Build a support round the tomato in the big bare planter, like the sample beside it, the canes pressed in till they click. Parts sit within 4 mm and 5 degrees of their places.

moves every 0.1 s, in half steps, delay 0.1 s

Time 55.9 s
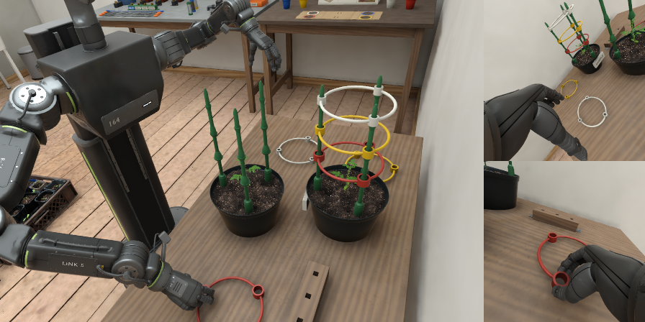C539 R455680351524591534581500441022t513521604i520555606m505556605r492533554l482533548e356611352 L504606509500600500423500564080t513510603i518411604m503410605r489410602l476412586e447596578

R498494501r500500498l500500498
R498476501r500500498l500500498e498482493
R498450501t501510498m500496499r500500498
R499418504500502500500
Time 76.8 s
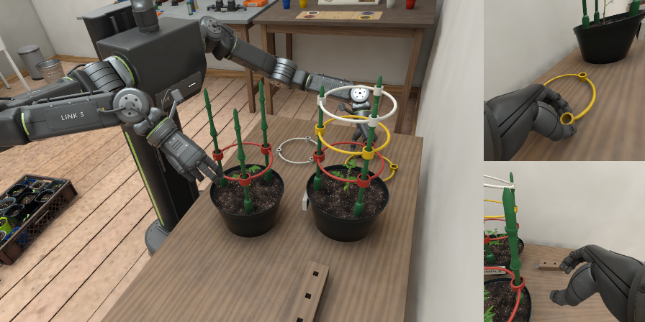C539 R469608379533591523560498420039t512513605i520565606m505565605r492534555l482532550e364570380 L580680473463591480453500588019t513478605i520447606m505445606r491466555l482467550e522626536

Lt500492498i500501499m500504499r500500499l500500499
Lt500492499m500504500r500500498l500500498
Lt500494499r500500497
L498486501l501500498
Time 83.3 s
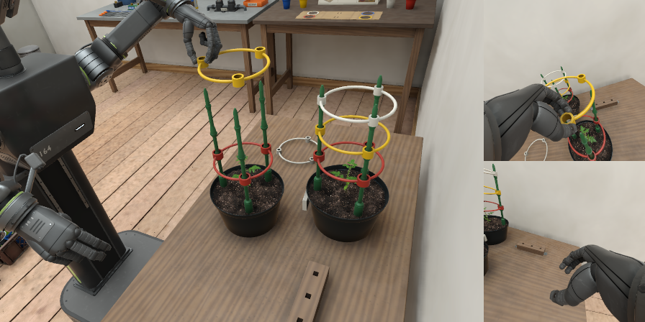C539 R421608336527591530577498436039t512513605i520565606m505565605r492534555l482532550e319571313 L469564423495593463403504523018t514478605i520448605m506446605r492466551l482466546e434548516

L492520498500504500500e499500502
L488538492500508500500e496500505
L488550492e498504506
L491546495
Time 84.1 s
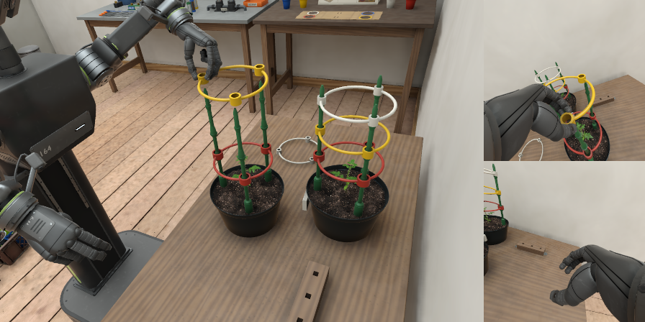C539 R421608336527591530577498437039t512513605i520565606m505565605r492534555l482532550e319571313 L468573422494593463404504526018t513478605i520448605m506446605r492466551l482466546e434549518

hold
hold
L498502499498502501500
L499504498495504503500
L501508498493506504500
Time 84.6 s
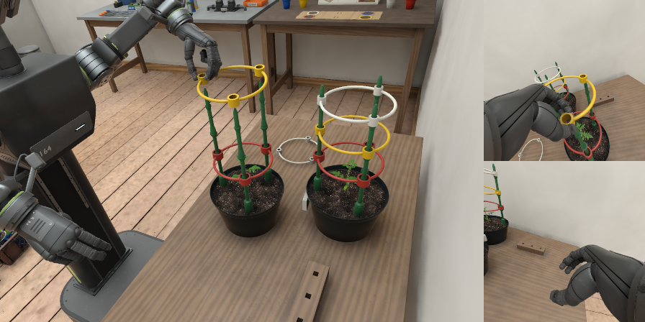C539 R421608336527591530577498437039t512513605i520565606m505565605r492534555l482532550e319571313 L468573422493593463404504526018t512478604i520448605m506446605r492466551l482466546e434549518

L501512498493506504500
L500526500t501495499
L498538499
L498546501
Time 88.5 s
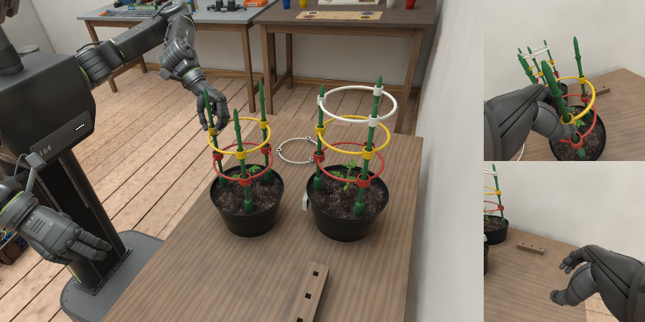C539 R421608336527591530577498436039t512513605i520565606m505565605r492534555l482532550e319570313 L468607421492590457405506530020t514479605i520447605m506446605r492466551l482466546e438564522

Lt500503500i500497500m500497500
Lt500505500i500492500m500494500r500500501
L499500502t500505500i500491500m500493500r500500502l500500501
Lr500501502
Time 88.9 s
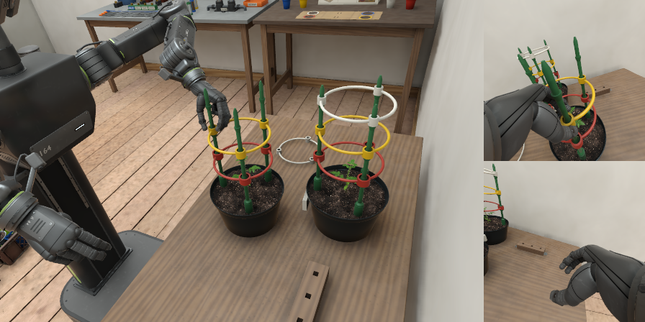C539 R421608336527591530577498437039t512513605i520565606m505565605r492534555l482532550e319570313 L468607421492590457405506530029t513482605i520442605m506441605r492466552l482466546e438564522

Lt499502500r500501502l500500501
Lr500500502l500500501
Lr500500502l500500501
L498496501l500500501
L500480506l500500501
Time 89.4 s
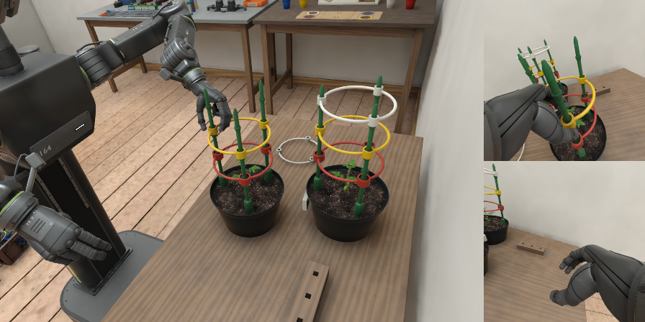C539 R421608336527591530577498437039t512513605i520565606m505565605r492534555l482532550e319570313 L468607421492590457405506530036t513485605i520436605m506437605r492466555l482466548e438565522

L502464515
L508460531
L511466547l500501501e475502536
L514478558e471510544
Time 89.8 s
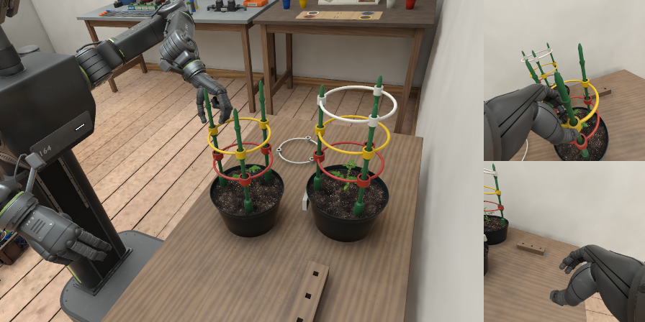C539 R421608336527591530577498437039t512513605i520565606m505565605r492534555l482532550e319570313 L469602424492590457405506529036t512485605i520436605m506437605r492467555l482466549e436564524

L518486566e468516545
L522492575502498501500e465522548
L526500582506494500500
L531514588511490499500
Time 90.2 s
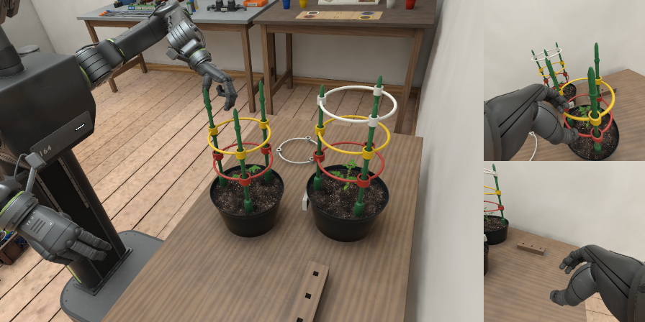C539 R421608336527591530577498437039t512513605i520565606m505565605r492534555l482532550e319570313 L472600436492590457404505529036t512485605i520436605m506437605r492467555l482467550e431566532

L535534587515488500500
L545558584518486501500
L553578578521484500500
L556590572521484500500
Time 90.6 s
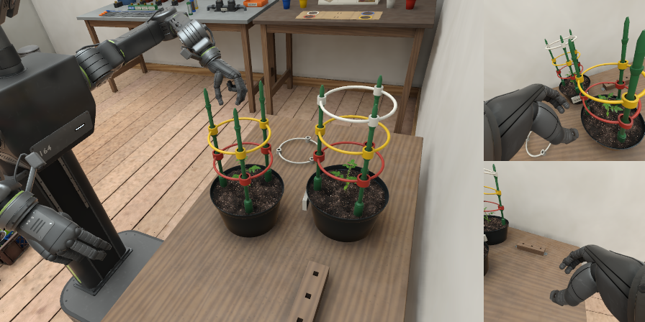C539 R421608336527591530577498437039t512513605i520565606m505565605r492534555l482532550e319570313 L478605449495593463403504524036t512485605i520436605m506437605r492467555l482467550e426572539

L559596569521486500500
L560598567521488500500
L560598565520490497500e511508491
L559600563520490497500e517508486
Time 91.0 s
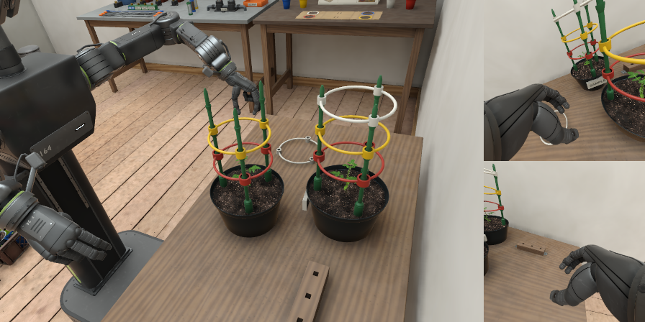C539 R421608336527591530577498436039t512513605i520565606m505565605r492534555l482532550e319570313 L490623463497597476401500515036t512485605i520436605m506437605r492467555l482467550e425576540

L559600561520490497500e522516481
L559600561519492499500e525522478
L557602562519492499500e529522473
L556602560518492497500e532518468
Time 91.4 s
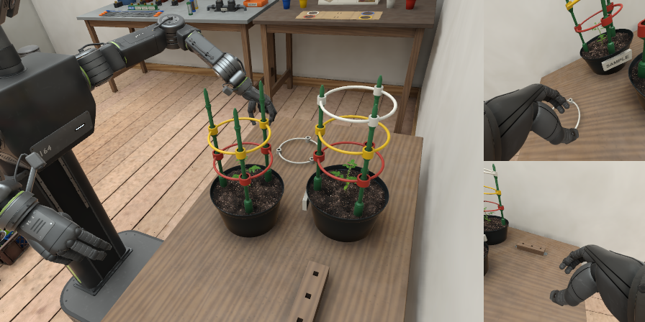C539 R421608336527591530577498436039t512513605i520565606m505565605r492534555l482532550e319570313 L499639473498599486401500510036t512485605i520436605m506437605r492467555l482467550e428578538

L554602559518494497500e533522466
Re502498501 L547596553516496496500e531530465
L539588545513496498500
L528570531
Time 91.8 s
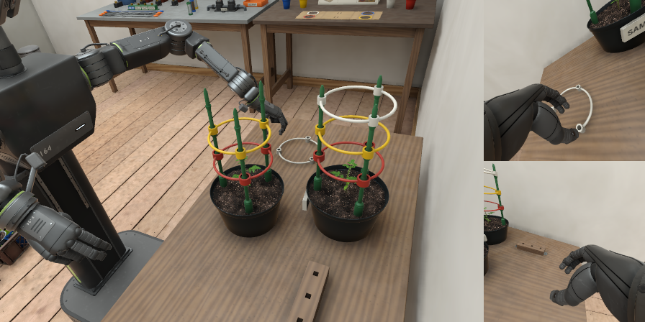C539 R421608336527591530577498436039t512513605i520565606m505565605r492534555l482532550e319570313 L510658484499600497400499506036t512485605i520436605m506437605r492467555l482467550e433582533

L517554520505498497500
L508530509502500499500
L501514502
hold
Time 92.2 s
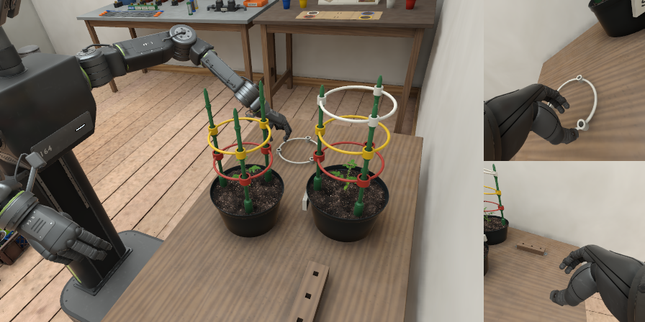C539 R421608336527591530577498437039t512513605i520565606m505565605r492534555l482532550e319570313 L513667488500600500400500505036t512485605i520436605m506437605r492467555l482467550e436586529

hold
hold
L498518499
L498540499
L498554499
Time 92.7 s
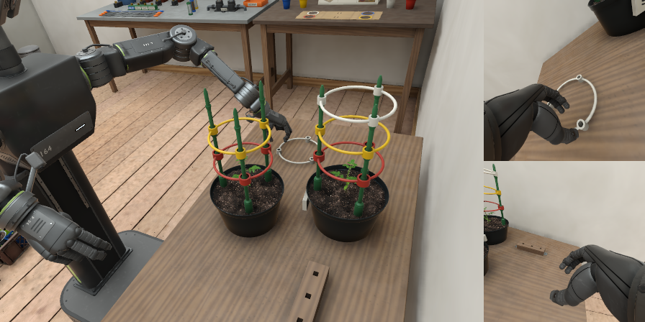C539 R421608336527591530577498437039t512513605i520565606m505565605r492534555l482532550e319570313 L513668488500600500400500505036t512485605i520436605m506437605r492467555l482467550e437587528

L498552499
L498544499
L498534501
L498520501
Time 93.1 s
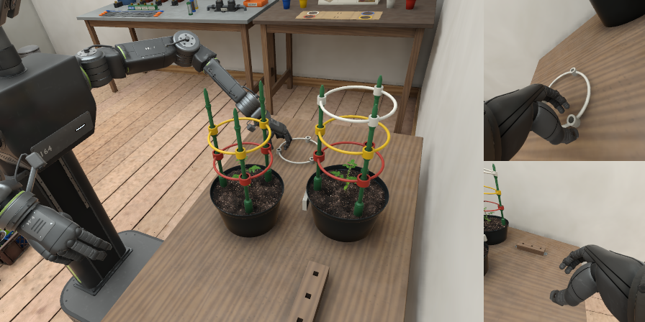C539 R421608336527591530577498436039t512513605i520565606m505565605r492534555l482532550e319570313 L513677488500600500400500505036t512485605i520436605m506437605r492467555l482467550e438591525

hold
hold
hold
Lt500496500i500503500m500503500
Lt500494500i500505500m500505500
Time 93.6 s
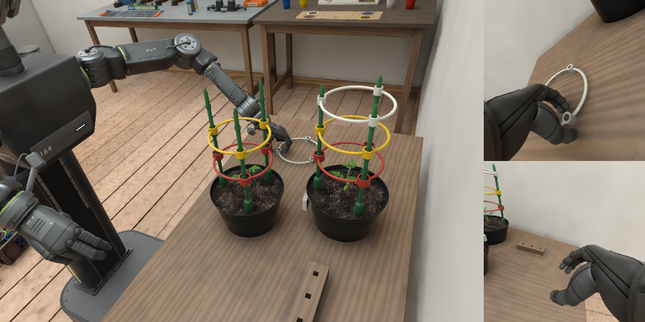C539 R421608336527591530577498437039t512513605i520565606m505565605r492534555l482532550e319570313 L513680488500600500400500505036t512485605i520436605m506437605r492467555l482467550e439592524

Li500505500m500505500
Lt500495500i500505500m500505500
Lt500495500i500505500m500505500
Lt500495500i500505500m500505500
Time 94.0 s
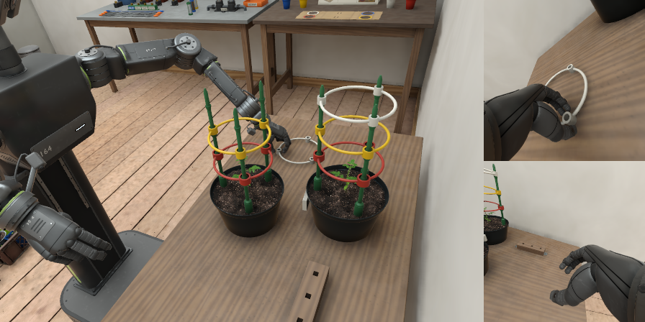C539 R421608336527591530577498437039t512513605i520565606m505565605r492534555l482532550e319570313 L513680488500600500400500505025t513480605i520442605m506442605r492467555l482467550e439592524

Lt500495500i500505500m500505500
Lt500495500i500505500m500505500
Lt500495500i500506500m500505500
Lt500497499i500502499m500501499
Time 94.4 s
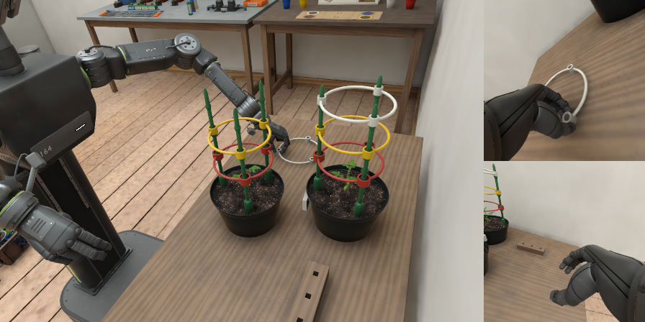C539 R421608336527591530577498437039t512513605i520565606m505565605r492534555l482532550e319570313 L513680488500600500400500505014t513475605i520447606m506448606r492467555l482467550e439592524

Lt501491497i499503498m499503498r500500499l501500499
Lt501486495i498505498m499505497r500500498l501500498
Lt502485495i498507498r500500497
Li499508498m500506498l501500498
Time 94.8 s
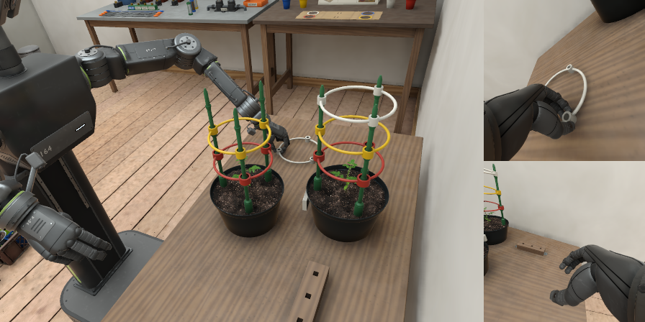C539 R421608336527591530577498437039t512513605i520565606m505565605r492534555l482532550e319570313 L513680488500600500400500505012t512473604i520447605m505449605r492467554l482467549e439592524

L498494499t502488496i499509497r500500498l500500498
L498476499r500500498l500500498
L499452498r500500498l500500498
L495424490500502500500e490462520
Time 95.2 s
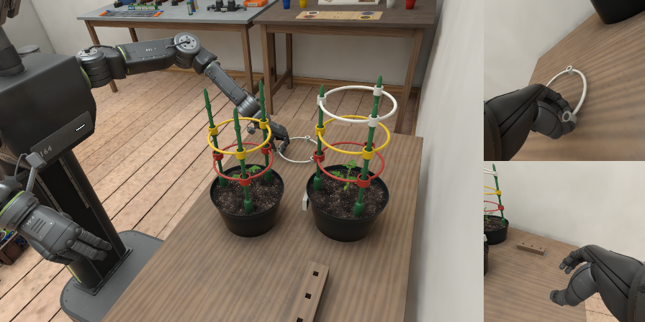C539 R421608336527591530577498437039t512513605i520565606m505565605r492534555l482532550e319570313 L513678488500600500400500505011t513473604i521448605m505449605r492467551l482467546e439592524

L491402481t501487496r500500498l500499498
L481386472500506500500
L475378464500508500500
L467374461500510500500r500499499l500499499
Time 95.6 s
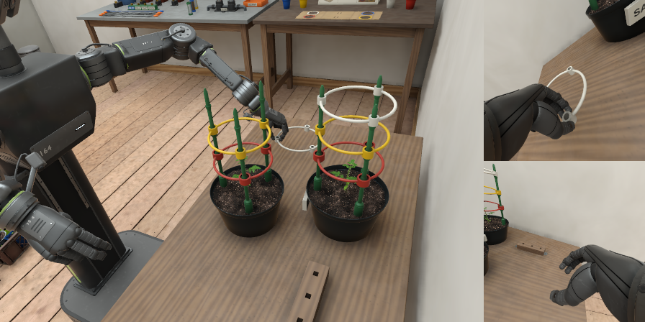C539 R421608336527591530577498437039t512513605i520565606m505565605r492534555l482532550e319570313 L511662484500600500400500507011t513473604i521448605m505449605r492467549l482466544e436585529

L463372462500508500500
L459372467498510499500
L458372471498510499500e477472522
L455372475500510500500r499499499l500499499e477470521
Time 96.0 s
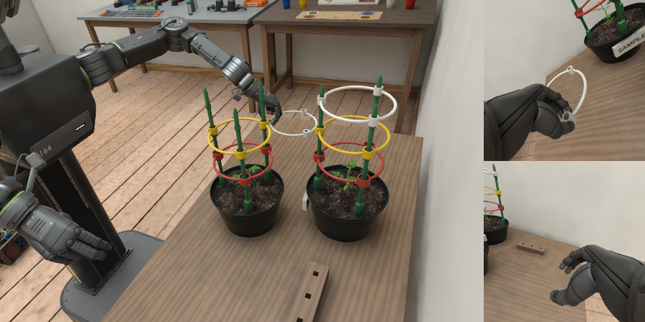C539 R421608336527591530577498437039t512513605i520565606m505565605r492534555l482532550e319570313 L506643479501600500401501512011t512473604i521448605m505449605r492466548l482465544e431580535

L453372476500510500500e481470515
L451372475500510500500
L450374477500510500500
L450374477500510500500r500499499
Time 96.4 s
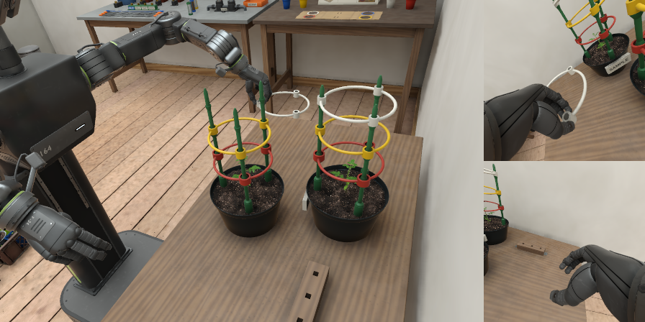C539 R421608336527591530577498437039t512513605i520565606m505565605r492534555l482532550e319570313 L498618474501600499402502518011t512473604i521448605m505449605r491465547l482464543e427575538

L448374477500512500500
L447376474500512500500
L446376470499512502500e501454488
L444378463499512502500e501438482
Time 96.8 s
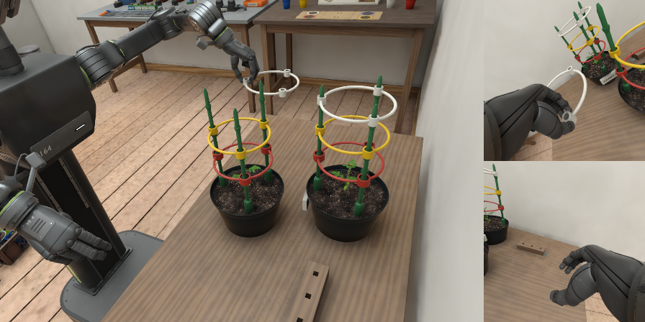C539 R421608336527591530577498437039t512513605i520565606m505565605r492534555l482532550e319570313 L489597470502600499403502525011t512473604i521448605m505449605r491464547l482464543e426571539

L444380457500512500500e496420476
L443386446500512500500e495410467
L444394436500512500500e490404462
L446406422500512500500e492402450
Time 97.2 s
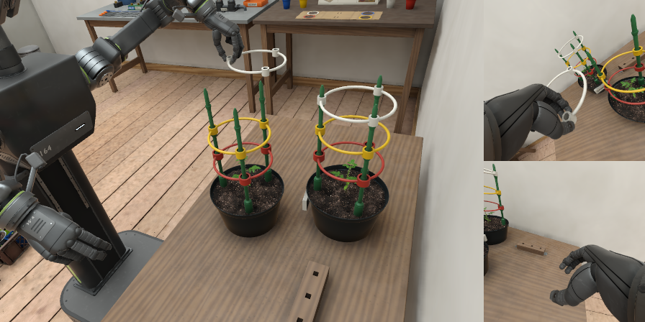C539 R421608336527591530577498437039t512513605i520565606m505565605r492534555l482532550e319570313 L480577462502600499405502532011t512473604i521448605m505449605r491464547l482464543e425560536

L449422408498512499500e490402441
L454444393498512499500e495410430
L460466385498512499500e504426420
L468492380500510500500e514444415
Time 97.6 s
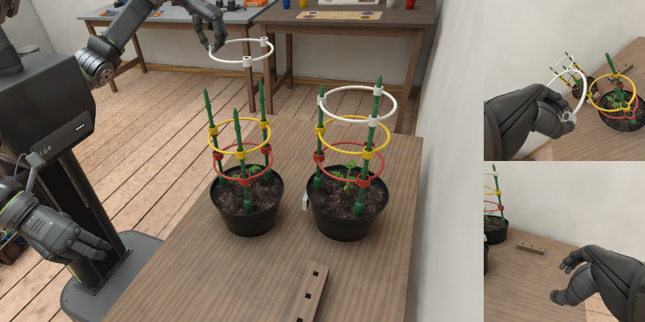C539 R421608336527591530577498436039t512513605i520565606m505565605r492534555l482532550e319570313 L471565446502600499408502538011t512473604i521448605m505449605r491464547l482464543e424543526

L476512383498510499500e521460414
L483528399499508498500
L490536420498508499500
L493540452
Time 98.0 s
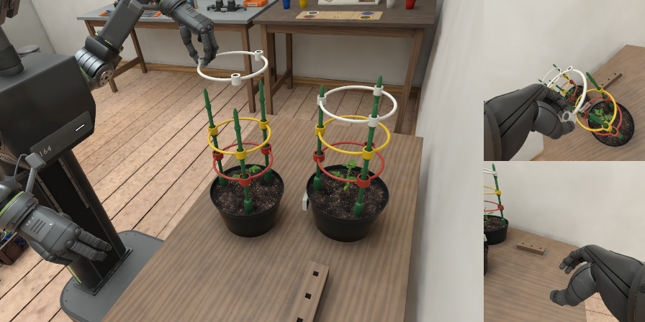C539 R421608336527591530577498436039t512513605i520565606m505565605r492534555l482532550e319570313 L468566428502600499410502543011t512473604i521448605m505449605r491464547l482464543e426534512

L496540476
L498530493
hold
hold
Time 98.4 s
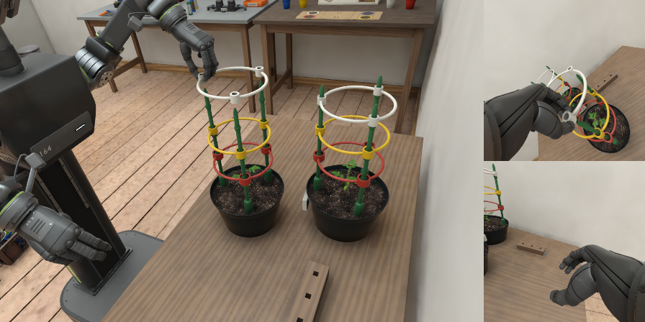C539 R421608336527591530577498437039t512513605i520565606m505565605r492534555l482532550e319570313 L467572421502600499411502545011t512473604i521448605m505449605r491464547l482464543e429534507

hold
hold
L499504504501504498500
L499510504501506498500
L499516504501506498500
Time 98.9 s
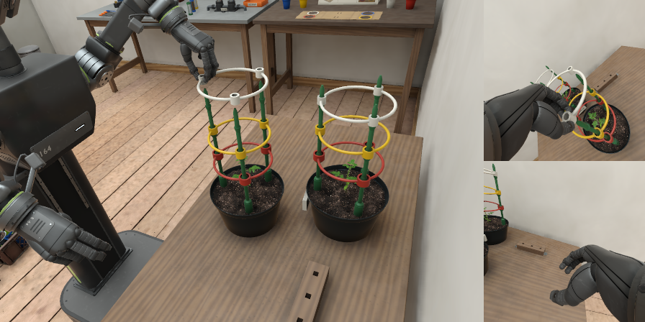C539 R421608336527591530577498436039t512513605i520565606m505565605r492534555l482532550e319570313 L467573421502600499411503546011t512473604i521448605m505449605r491464547l482464543e429535507

L499518504501504498500
L499520504
L499520504
L499520502
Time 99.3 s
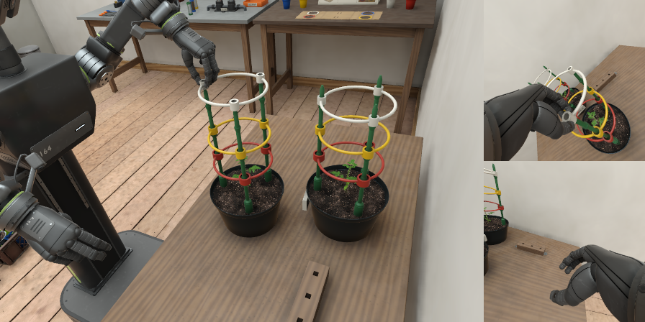C539 R421608336527591530577498437039t512513605i520565606m505565605r492534555l482532550e319570313 L467577422503600499412503548011t512473604i521448605m505449605r491464547l482464543e430536508

L499518502
hold
hold
hold
